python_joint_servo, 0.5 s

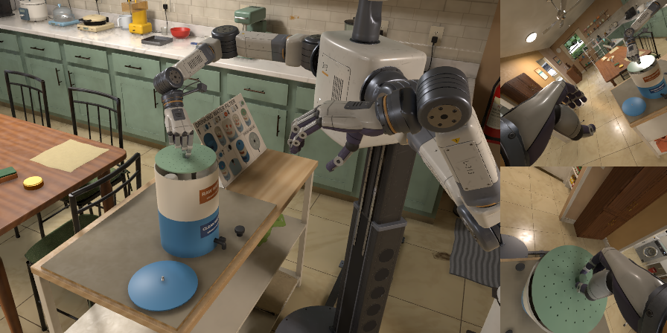R joints 88 51 -99 94 121 -59 -63, 515 -170 1153, 0 0 -100, -9 100 0, 6, tips 15 33 124, 15 63 125, 6 45 63, -10 43 56, -22 42 50. L joints -1 70 52 108 115 -89 -24, 394 428 1432, 30 -28 -91, -66 63 -41, 50, tips 15 -14 125, 21 -79 125, 4 -79 125, -13 -80 121, -27 -82 110. Torso joints 919. Base. Camera 722 1020 1776, -29 -82 -49, -95 32 3
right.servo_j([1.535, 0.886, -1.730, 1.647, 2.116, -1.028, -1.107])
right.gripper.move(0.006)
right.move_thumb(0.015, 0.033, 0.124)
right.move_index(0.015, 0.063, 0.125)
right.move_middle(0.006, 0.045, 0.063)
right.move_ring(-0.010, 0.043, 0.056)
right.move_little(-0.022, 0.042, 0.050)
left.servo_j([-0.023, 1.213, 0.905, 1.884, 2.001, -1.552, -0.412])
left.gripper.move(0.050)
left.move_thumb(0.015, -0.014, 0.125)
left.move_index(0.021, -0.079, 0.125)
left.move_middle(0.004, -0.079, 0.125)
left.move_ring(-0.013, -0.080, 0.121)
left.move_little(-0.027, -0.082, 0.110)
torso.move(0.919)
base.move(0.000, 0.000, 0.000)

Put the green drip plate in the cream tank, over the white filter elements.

right.servo_j([1.471, 0.883, -1.730, 1.632, 2.101, -0.988, -1.145])
right.gripper.move(0.000)
right.move_thumb(0.017, 0.053, 0.117)
right.move_index(0.018, 0.044, 0.119)
right.move_ring(-0.010, 0.044, 0.055)
left.servo_j([-0.023, 1.213, 0.905, 1.883, 2.001, -1.553, -0.413])
left.move_ring(-0.013, -0.080, 0.122)
